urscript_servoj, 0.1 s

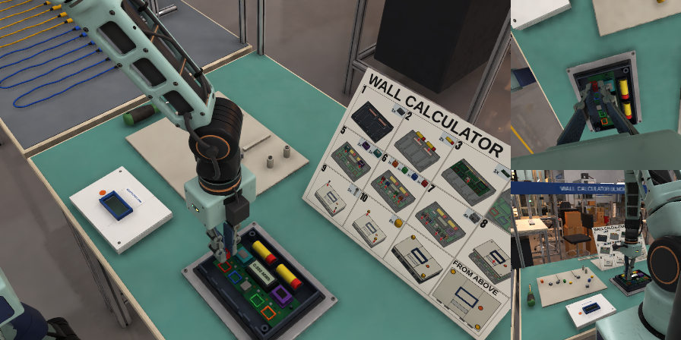R joints 7 33 -22 118 23 33 44, 412 -178 75, 0 1 -100, 100 0 0, 11. Torso joints 425. Base. Camera 140 -582 790, 44 52 -73, 76 -65 0
servoj([0.1140, 0.5808, -0.3902, 2.0641, 0.4083, 0.5772, 0.7757])
rq_move(235)
set_torso([0.425])
set_base([0.000, 0.000, 0.0000])

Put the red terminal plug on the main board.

servoj([0.1290, 0.5919, -0.3808, 2.0790, 0.4199, 0.5425, 0.7591])
rq_move(255)
